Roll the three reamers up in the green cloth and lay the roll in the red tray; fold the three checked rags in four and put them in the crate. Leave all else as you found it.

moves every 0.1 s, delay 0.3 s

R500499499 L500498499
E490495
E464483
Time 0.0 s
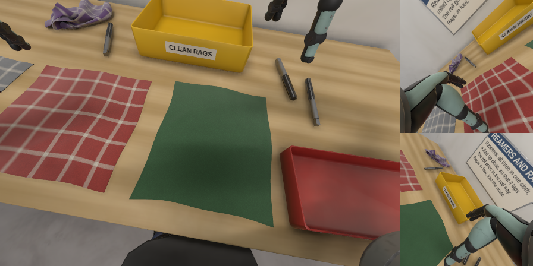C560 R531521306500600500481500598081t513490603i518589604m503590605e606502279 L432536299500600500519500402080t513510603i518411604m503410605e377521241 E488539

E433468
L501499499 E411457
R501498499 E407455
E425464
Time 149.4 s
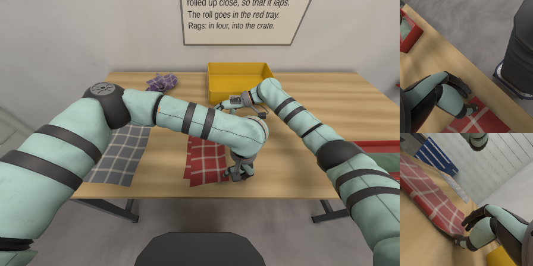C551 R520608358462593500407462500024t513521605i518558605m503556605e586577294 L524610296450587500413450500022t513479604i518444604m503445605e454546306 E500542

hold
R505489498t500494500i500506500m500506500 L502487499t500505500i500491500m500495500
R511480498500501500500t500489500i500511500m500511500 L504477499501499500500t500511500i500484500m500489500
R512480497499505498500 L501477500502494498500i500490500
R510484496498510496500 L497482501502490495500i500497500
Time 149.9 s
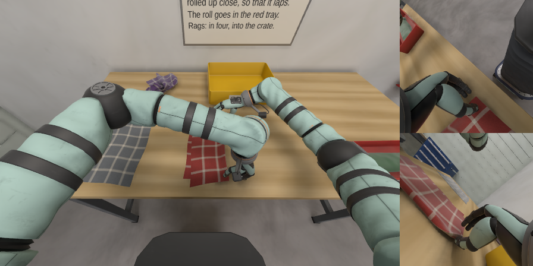C551 R520608358462593500407462500025t513521604i518558605m503558605e586577294 L524609296450587500413450500024t513479605i518443605m503442605e455546306 E500542

R508487496498513496500 L492485503502487493500e480496503
R507489494498514496500 L488486505502486493500
R506490492498514495500 L486488507502486493500
R505490491499514495500 L485489507502486493500
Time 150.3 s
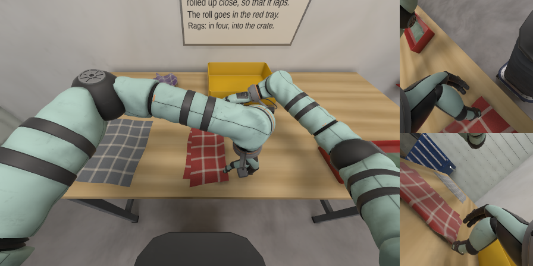C551 R525600358465594502407465508045t513511604i518568605m503568605e593574292 L525601296453588498412453492045t513489605i518430606m503432605e453539306 E500542

R505491489499514495500 L482490508502486494500
R504493488498513495500 L481491509503486494500
R503494488498513496500 L480493510503487494500
R502495488498514496500 L480495510502487493500
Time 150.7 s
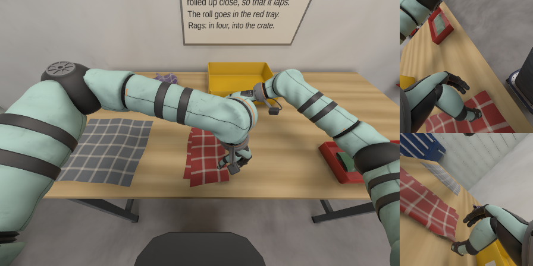C551 R529597355472596506408472527046t513510604i518568605m503569605e603570287 L521596299463593492411463473046t513490605i518431606m503431605e442536307 E500542

R501496488498514495500 L480495510502486493500
R500496488498514495500 L480496510502486494500
R500496488498514497500 L481498510503486495500
R499497488497514498500 L483498509503486495500
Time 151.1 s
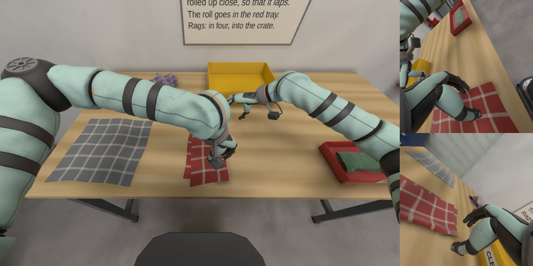C551 R531594350482598509415480549046t513510604i518568605m503569605e609564284 L512593304477597489416475451046t513490605i518431606m503431605e429535306 E500542

R499498488497514499500 L484498509503485495500
R499499488497514500500 L483499509503485496500
R499499488496515501500 L483499509502485496500
R499498488496515501500 L483499510502485496500
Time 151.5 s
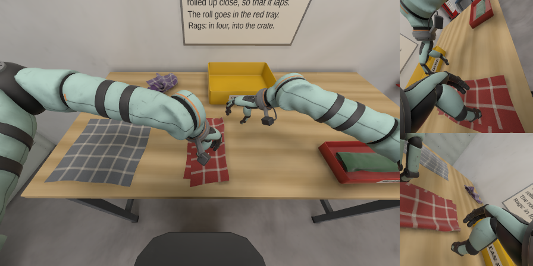C551 R532594345489599508427486567046t513510604i518568605m503569605e612560282 L504592309488599489427484433046t513490605i518431606m503431605e418535303 E500542

R499498487497514501500 L482499511503486496500
R500499486497514501500 L482499511503486496500
R500499485496515501500 L482500510503485496500
R499498485496515500500 L482500511503485497500
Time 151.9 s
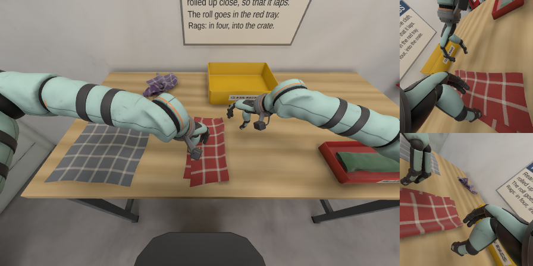C551 R532594341490599506442489581046t513510604i518568605m503569605e613558282 L498592313497600491442490419046t513490605i518431606m503431605e411535300 E500542

R499498485497514500500 L482500512503485497500
R499499486497513501500 L483501511503486496500
R499499488497511501500 L486501509502488497500
R499498491498508500500 L490500506502492498500
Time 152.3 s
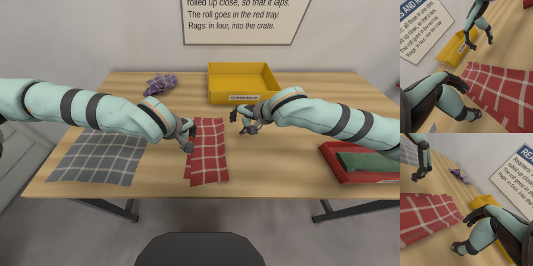C551 R532594334490599503465493593046t513510604i518568605m503569605e613557282 L489593319505600496464498407046t513490605i518431606m503431605e405536297 E500542

R500498495 L495499502501496499500
R500499498499501500500
hold
R500498499
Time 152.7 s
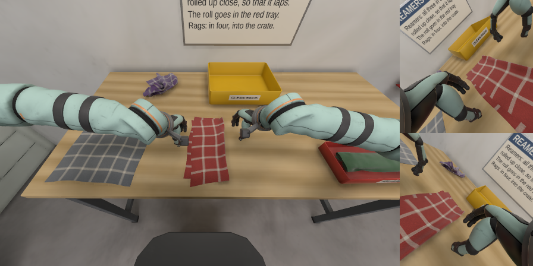C551 R532594329489599501481497598046t513510604i518568605m503569605e613556283 L483594324511599501481503402046t513490605i518431606m503431605e401537295 E500542

hold
hold
R496502499t500498500i500502500m500502500 L502502501t500502500i500498500m500498500
R492506499500501501500 L506505502500499499500
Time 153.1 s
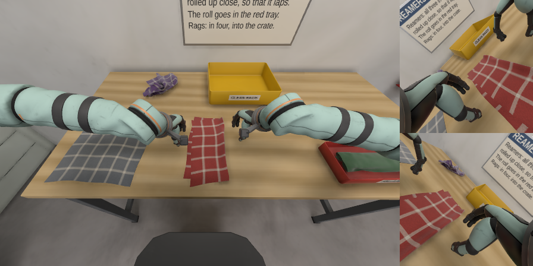C551 R532594329489599501482498598046t513510604i518568605m503569605e612556283 L483594324511599501483502402046t513490605i518431606m503431605e400537295 E500542

R489508499 L509508503500499498500
R487510499500501501500 L511510505501499498500
R486511499501501502500 L512511505501499498500
R486510499501501502500 L512511504500499498500
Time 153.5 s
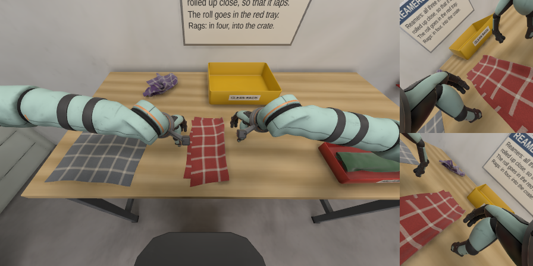C551 R531595329489599501483497598048t513509604i518569605m503570605e611557284 L484595324511599501483502402048t513491605i518430606m503430605e402538296 E500542

R485510499500501502500 L512510504500499498500
R486511499500501502500 L511510504
R489508499 L509508503500499499500
R492505499 L506505502
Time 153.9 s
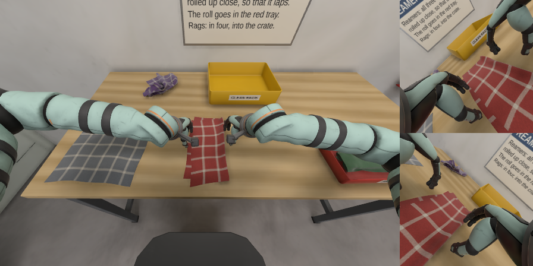C551 R524600329486599501485497599050t513508604i518570605m503571605e607562287 L490600327514599501485503401050t513492605i518429606m503429605e406543299 E500542

L503502501501500499500
L501500499501500499500
hold
hold
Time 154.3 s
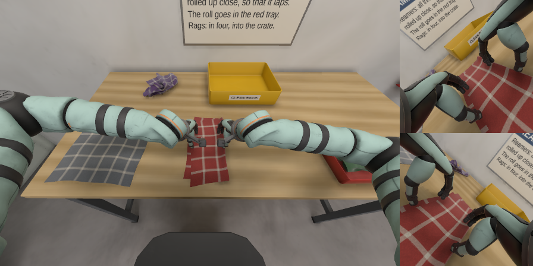C551 R519605329484599501486497599050t513508604i518570605m503571605e602567289 L494605329515599501486503401050t513492605i518429606m503429605e410547300 E500542

R500500499 L500500499
R500503499 L500502499
R499504499 L500504499
R499505499 L500505499
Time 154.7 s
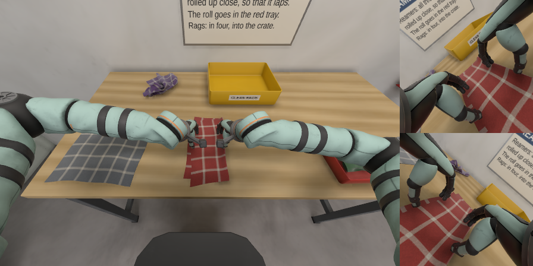C551 R519605329484599501485496599050t513508604i518570605m503571605e602567289 L494605329516599502486504401050t513492605i518429606m503429605e410548300 E500542

R500505499 L499505499
R500505499 L499505499
R500505499 L500505499
R500505499 L500505499
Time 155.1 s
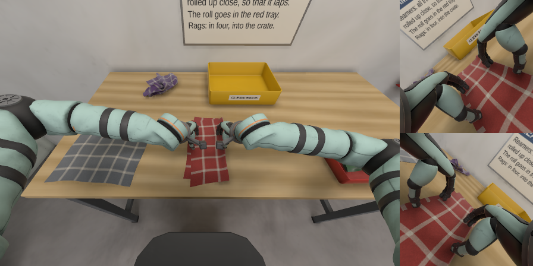C551 R519607329484599501485496599050t513508604i518570605m503571605e602569289 L494607329516599501486504401050t513492605i518429606m503429605e411549300 E500542

R500504499 L500504499
R500503499 L500502499
hold
hold
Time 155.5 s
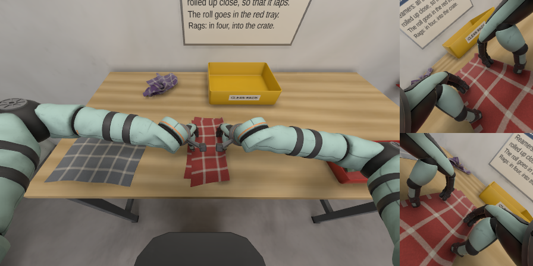C551 R519610329484599501485496599050t513508604i518570605m503571605e602570288 L494610329516599501486504401050t513492605i518429606m503429605e411552300 E500542

hold
Rt500506500i500495500m500495500 Lt500495500i500505500m500505500
hold
Ri500495500m500495500 Lm500505500
Rt499505500i500495500m500495500 Lt500495500i500505500m500505500
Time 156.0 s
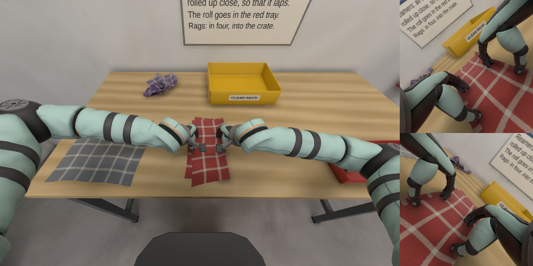C551 R519611329484599501485496599050t513508604i518570605m503571605e602571288 L494611330516599501486504401050t513492605i518429606m503429605e411552301 E500542

Ri500495500 Li500505500m500505500
Rt499504500i500495500m500495500 Lt500496500i500506500m500505500
Rt500504500i500495500m500496500 Lt500495500i500506500m500505500
Rt500504500i500495500m500496500 Li500506500m500505500
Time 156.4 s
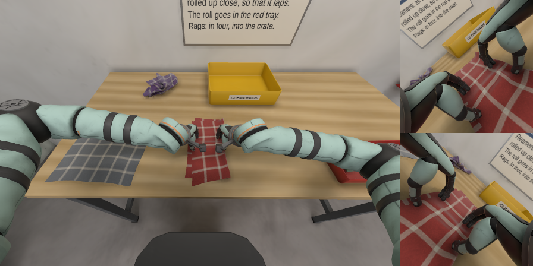C551 R519611329484599501485496599040t513512604i518564605m503566605e602571288 L494611330516599501486504401042t513489605i518435606m503435605e411552301 E500542

Rt500504500i500495500m500496500 L499501499t500495500i500506500m500505500
Rt500504500i500495500m500496500 Lt499495500i500506500m500505500
Rt500504500i500495500m500496500 Lt499494500i500506500m500505500
Rt499505500i500495500m500496500 Lt499494500i500506500m500505500
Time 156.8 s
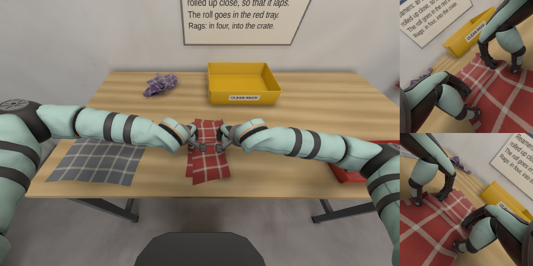C551 R519611329484599501485496599033t513515604i518559605m504562605e602571288 L494611330516599501486504401034t513487605i518441606m504440605e411552301 E500542

Rt499505500i500495500m500496500 Lt499493499i500507499m500505500
Rt499505500i500495500m500496500 Lt500493499i500507499m500505500
Rt500505500i500495500m500496500 Lt500493500i500506500m500505500
Rt500505500i500494500m500496500 Li500504500m500505500
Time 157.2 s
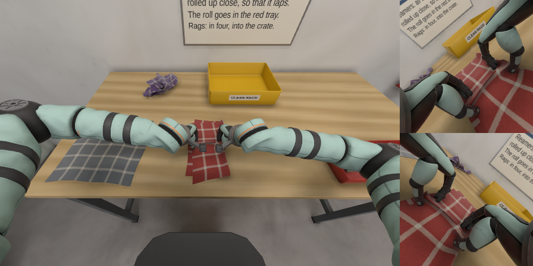C551 R519611329484599501485496599023t513519605i518552605m504557605e602571288 L494611329516599501486504401022t513483605i518449606m504446605e411552301 E500542

R500500499500501500500t500506500i500494500m500496500 Lt500495500i500506499m500505500
Rt500506500i500494499m500495500 Lt500493499i500506498m500505500
Rt500507499i500494498 Lt499492500m500501500
Rt499507499m500495500
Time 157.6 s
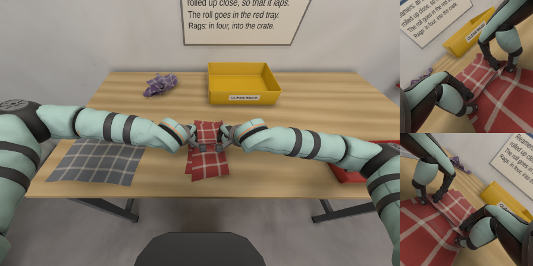C551 R519611329484599501485496599015t513522605i518547606m504554605e602571288 L494611330516599502486504401012t513477605i518456606m504450605e411552301 E500542

Rt499507500m500495500 Lt500493498i499502499m500503499
Rt499507500m500499500 Lt501482493i498510496m500508497
Rt500508498i499496499m500497499 Lt502472487i497517491m500512495
Rt501520492i498488495m500492497 Lt503470486i498520490m500511495
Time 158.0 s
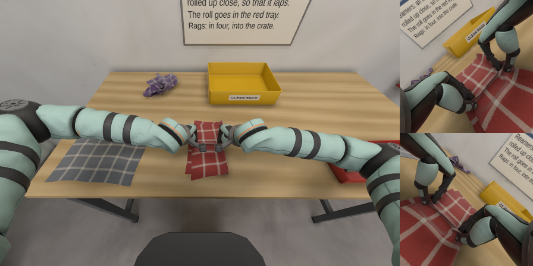C551 R519611329484599502486496599006t513527605i518541605m504550606e602571288 L494610330516599502486504401005t513474606i518459605m504452606e411552301 E500542

Rt502529486i497481491m500488495 Lt503471486
Rt503530485i498480490m500488495
Ri499480490
Rt504531485 Lt503470486
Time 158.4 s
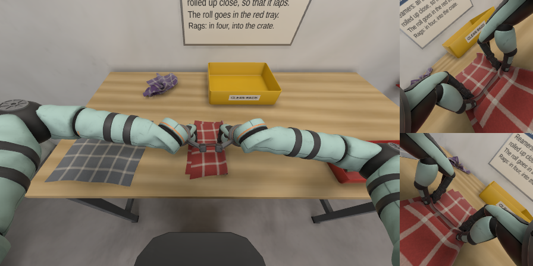C551 R519611329484599502486496599004t513529606i518542605m504549606e602571288 L494611330516599502486504401000t513471605i517459605m503457604e411552301 E500542

hold
Lm502507497
hold
hold
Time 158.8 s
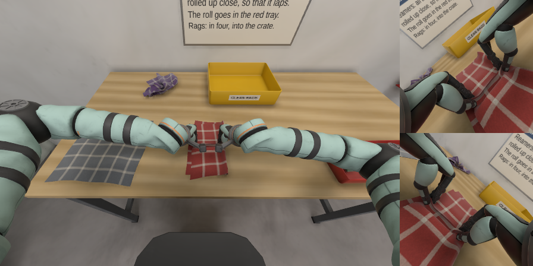C551 R519611329484599502486496599000t513530605i518540605m504543604e602571288 L494611330516599502486504401000t514472605i518460605m502459604e411552301 E500542

Li497519489
L500501499m500507496
hold
hold
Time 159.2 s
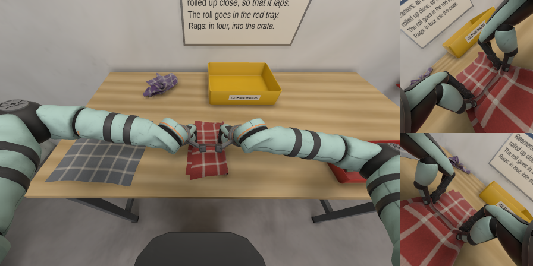C551 R519611329484599502486496599000t513530605i518540605m504543604e602571288 L494611330516599502486504401000t514472605i518460605m504459604e411552301 E500542

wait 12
R500496499 L500497499
R500492499 L500492499
R500489499 L500489499
R500488499 L500488499t502470486
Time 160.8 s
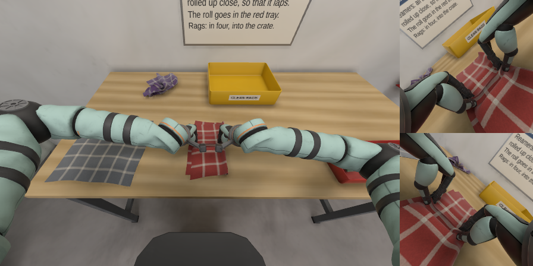C551 R519611329484599501486496599000t513530605i518540605m504543604e602571288 L494610329516599502486504401000t514471605i518459605m505459604e411552301 E500542

R499488499 L500489498
R499489499 L500489498
R500490498 L500489499
R500490499 L500490499
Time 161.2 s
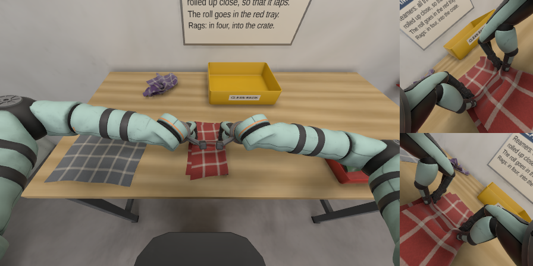C551 R519606329484599501486496599000t513530605i518540605m503543604e602569288 L494606329516599502486504401000t514471605i518459605m505459604e410549300 E500542

R500493499 L500493499
hold
hold
hold
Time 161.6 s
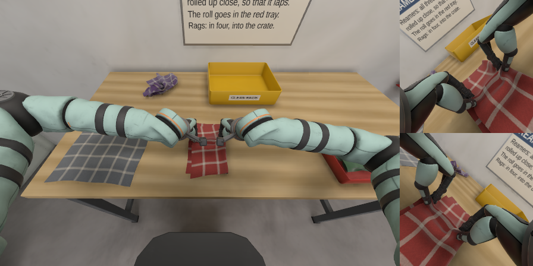C551 R519603329484599501486496599000t513530605i518540605m503543604e602566289 L494602329516599502486504401000t514471605i518459605m505459604e410547300 E500542

hold
R500492499 L499493499
R500485499 L499485499
R499479499 L499479499
R500475499 L500476499
R500474499 L500474499
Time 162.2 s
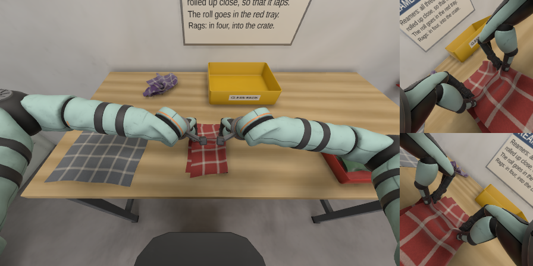C551 R519601329484599501486496599000t513530605i518540605m503543604e602565290 L494601329516599501486504401000t514471605i518459605m505458604e410546300 E500542

R500474499 L500474499
R500474499 L499475499e500481498
R500474499 L499474499
R500474500 L499474500
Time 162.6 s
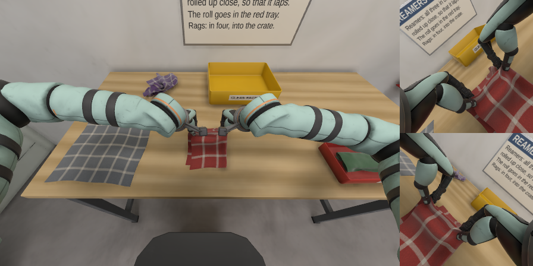C551 R519591329484599501486496599000t513530605i518540605m503543604e602558292 L494591329516599502486504401000t514471605i518459605m505459604e409539300 E500542

R500474502 L499474502
R500474505 L500474505
R501475507 L500475506
R501475507 L499475507
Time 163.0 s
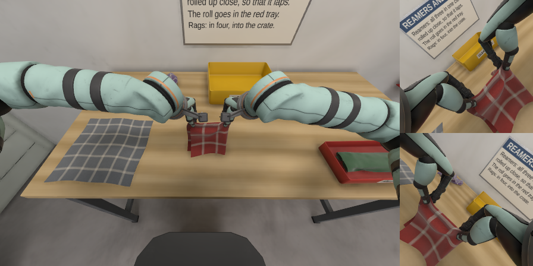C551 R519582329484599502486496599000t513530605i518540605m503543604e602550293 L494582329516599502486504401000t514471605i518459605m505459604e409530299 E500542

R500476507 L499476508
R500476508 L499476509
R500477510 L499477510
R500478512 L499478511
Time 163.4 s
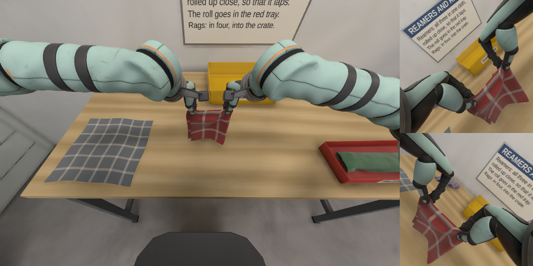C551 R519570332484599501486497599000t513530605i518540605m503543604e601543294 L494570332516599501486504401000t514471605i518459605m505459604e409524297 E500542

R500479513 L500479512
R500483510 L500483511
R501488507 L499488508
R500493504 L499493503
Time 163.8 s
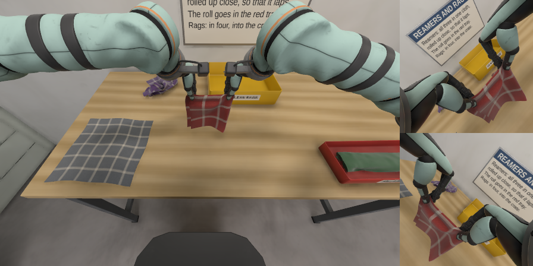C551 R519560337484599501486497599000t513530605i518541605m503543604e599538295 L494560337516599501486504401000t514471605i518459605m505459604e410520296 E500542

hold
hold
hold
L500499499
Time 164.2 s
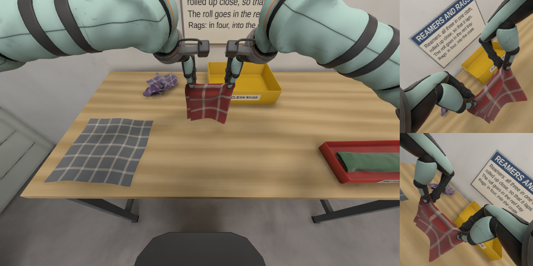C551 R519555341484599501486497599000t513530605i518541605m503543604e597535296 L494555341516599501486503401000t514471605i518459605m505459604e411519296 E500542

hold
hold
hold
hold
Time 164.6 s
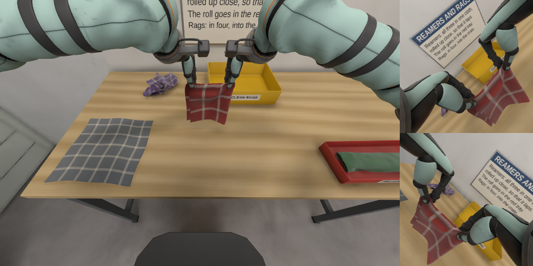C551 R519555341484599501486496599000t513530605i518541605m503543604e597535296 L494555341516599501486504401000t514471605i518459605m505459604e411519296 E500542

hold
hold
hold
hold
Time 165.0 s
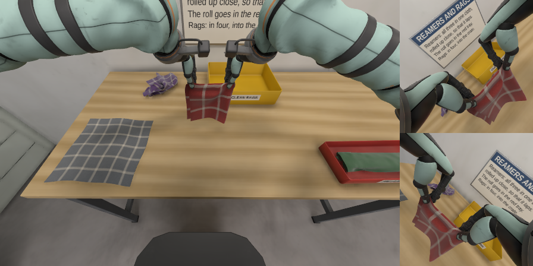C551 R519555341484599501486496599000t513530605i518540605m503543604e597535296 L494555341516599501486504401000t514471605i518459605m505459604e411519296 E500542

hold
hold
hold
hold
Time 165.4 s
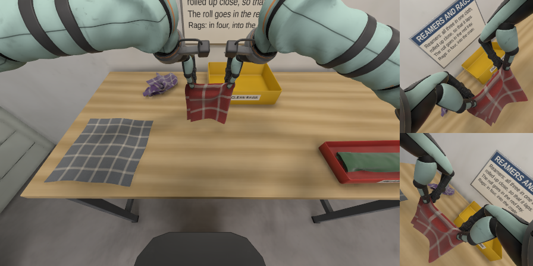C551 R519555341484599501486496599000t513530605i518541605m503543604e597535296 L494555341516599501486504401000t514471605i518459605m505459604e411519296 E500542

R500497498 L499498499
Re500503501 Le501503501
Re500505503 L500497499e501505502
R500498499e500506504 Le501507503
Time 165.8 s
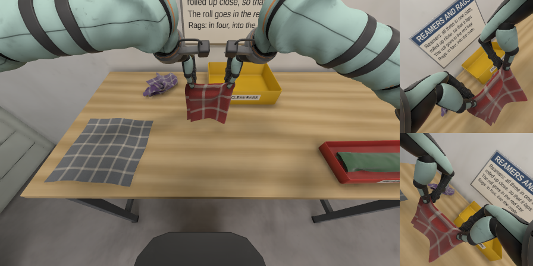C551 R519555341484599501486496599000t513530605i518541605m503543604e597535296 L494555341516599501486504401000t514471605i518459605m505459604e411519296 E500542

Re499506505 L499498499e500508503
R500496499e499506505 Le500508503
Re499508506 L500497498e501510504
R500496498e498508506 L500496498e502512504
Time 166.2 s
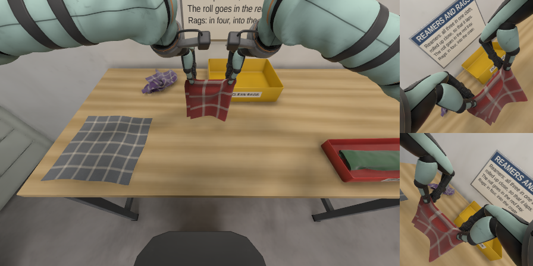C552 R519552340484599501486496599000t513530605i518541605m503543604e597534296 L494552340516599501486504401000t514471605i518459605m505459604e412518296 E500542

Re498508506 Le502512504
Re498509507 Le502512504
Re497511508 Le502514505
Re497511508 Le503515506
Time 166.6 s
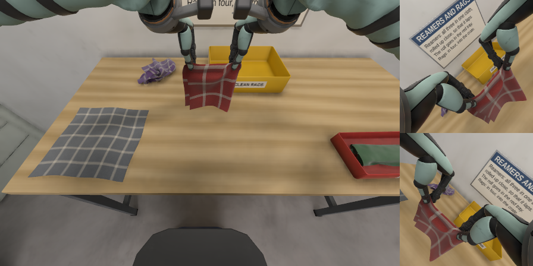C554 R519542334484599501486496599000t513530605i518541605m503543604e597527292 L494542335516599501486504401000t514471605i518459605m505459604e412512292 E500542

Re497511507 Le503515506
R500497498e497511507 L499498498e503514505
R500498498e496511507 Le503514505
Ri497480489e496511507 Le504514506
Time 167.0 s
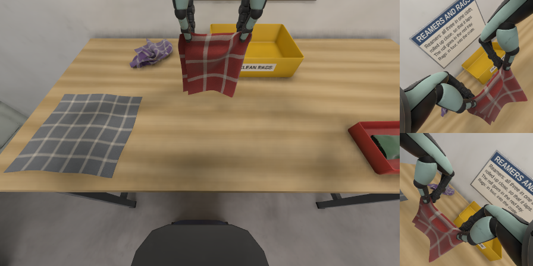C558 R519529327484599501486497599000t513530605i518541605m503543604e596517288 L494529327516599501486504401000t514471605i518459605m505459604e413504286 E500542

Re497510505 Le504512505
R500499499e498509505 L500500499e503511505
R501500499e498508504 Le503509505
R500499498e499506503 Le502506503
